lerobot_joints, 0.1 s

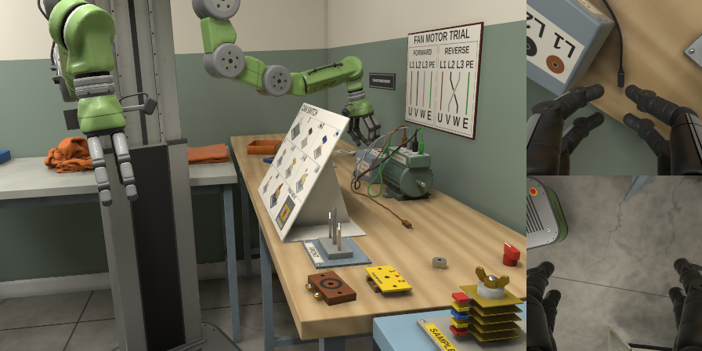R joints 10 -3 71 43 132 137 131, 555 -260 194, 8 6 -100, 98 -20 7, 126, tips 18 -74 147, 18 74 147, -18 74 147, -18 -74 147. L joints 83 5 51 45 42 -109 -39, 171 716 103, 13 17 -98, -98 -13 -16, 22, tips 18 19 146, 18 -19 147, -18 -19 147, -18 19 146. Torso joints 825. Base. Camera 1288 -440 381, -82 52 -24, 55 84 -4
{"right_j1.pos": 9.6, "right_j2.pos": -2.6, "right_j3.pos": 71.3, "right_j4.pos": 43.0, "right_j5.pos": 132.3, "right_j6.pos": 137.3, "right_j7.pos": 131.0, "right_grip.pos": 100, "right_thumb_x.pos": 18.4, "right_thumb_y.pos": -73.9, "right_thumb_z.pos": 146.7, "right_index_x.pos": 18.4, "right_index_y.pos": 73.7, "right_index_z.pos": 146.7, "right_middle_x.pos": -18.4, "right_middle_y.pos": 73.7, "right_middle_z.pos": 146.7, "right_ring_x.pos": -18.4, "right_ring_y.pos": -73.7, "right_ring_z.pos": 146.7, "left_j1.pos": 83.3, "left_j2.pos": 4.9, "left_j3.pos": 50.7, "left_j4.pos": 44.9, "left_j5.pos": 41.6, "left_j6.pos": -109.2, "left_j7.pos": -39.1, "left_grip.pos": 18, "left_thumb_x.pos": 18.5, "left_thumb_y.pos": 19.1, "left_thumb_z.pos": 146.3, "left_index_x.pos": 18.4, "left_index_y.pos": -19.0, "left_index_z.pos": 146.6, "left_middle_x.pos": -18.4, "left_middle_y.pos": -19.3, "left_middle_z.pos": 146.8, "left_ring_x.pos": -18.4, "left_ring_y.pos": 18.9, "left_ring_z.pos": 146.1, "t1.pos": 825.3, "forward.pos": 0.0, "left.pos": 0.0, "turn_left.pos": 0.0}

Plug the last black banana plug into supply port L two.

{"right_j1.pos": 9.6, "right_j2.pos": -2.9, "right_j3.pos": 71.5, "right_j4.pos": 43.1, "right_j5.pos": 132.2, "right_j6.pos": 137.4, "right_j7.pos": 130.9, "right_grip.pos": 100, "right_thumb_x.pos": 18.4, "right_thumb_y.pos": -73.8, "right_thumb_z.pos": 146.7, "right_index_x.pos": 18.4, "right_index_y.pos": 73.6, "right_index_z.pos": 146.7, "right_middle_x.pos": -18.4, "right_middle_y.pos": 73.6, "right_middle_z.pos": 146.7, "right_ring_x.pos": -18.4, "right_ring_y.pos": -73.6, "right_ring_z.pos": 146.7, "left_j1.pos": 82.7, "left_j2.pos": 24.1, "left_j3.pos": 36.5, "left_j4.pos": 28.5, "left_j5.pos": 37.8, "left_j6.pos": -107.9, "left_j7.pos": -38.5, "left_grip.pos": 17, "left_thumb_x.pos": 18.5, "left_thumb_y.pos": 18.7, "left_thumb_z.pos": 146.2, "left_index_x.pos": 18.4, "left_index_y.pos": -18.6, "left_index_z.pos": 146.5, "left_middle_x.pos": -18.4, "left_middle_y.pos": -19.0, "left_middle_z.pos": 146.1, "left_ring_x.pos": -18.4, "left_ring_y.pos": 19.0, "left_ring_z.pos": 146.1, "t1.pos": 825.4, "forward.pos": 0.1, "left.pos": -0.1, "turn_left.pos": 0.0}
